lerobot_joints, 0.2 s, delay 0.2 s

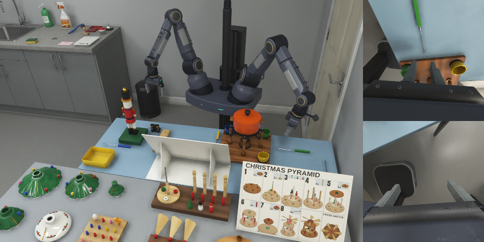R joints 10 1 -23 127 -24 42 -17, 271 -379 891, 0 0 -100, 0 -100 0, 110. L joints 25 24 -35 93 12 63 -150, 316 509 886, 1 -26 -97, 100 4 0, 30. Torso joints 477. Base. Camera 1690 723 1902, -69 -44 -58, -50 86 -6
{"right_j1.pos": 10.5, "right_j2.pos": 1.3, "right_j3.pos": -23.2, "right_j4.pos": 127.5, "right_j5.pos": -23.8, "right_j6.pos": 42.4, "right_j7.pos": -17.3, "right_grip.pos": 100, "left_j1.pos": 25.2, "left_j2.pos": 23.6, "left_j3.pos": -35.0, "left_j4.pos": 92.5, "left_j5.pos": 12.3, "left_j6.pos": 63.5, "left_j7.pos": -150.4, "left_grip.pos": 28, "t1.pos": 476.8, "forward.pos": 0.0, "left.pos": 0.0, "turn_left.pos": 0.0}

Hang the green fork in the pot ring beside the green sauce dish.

{"right_j1.pos": 10.4, "right_j2.pos": 1.3, "right_j3.pos": -23.2, "right_j4.pos": 127.4, "right_j5.pos": -23.8, "right_j6.pos": 42.5, "right_j7.pos": -17.2, "right_grip.pos": 100, "left_j1.pos": 42.1, "left_j2.pos": 37.1, "left_j3.pos": -33.8, "left_j4.pos": 80.0, "left_j5.pos": 25.8, "left_j6.pos": 67.1, "left_j7.pos": -156.1, "left_grip.pos": 28, "t1.pos": 476.1, "forward.pos": -0.1, "left.pos": 0.1, "turn_left.pos": 0.0}
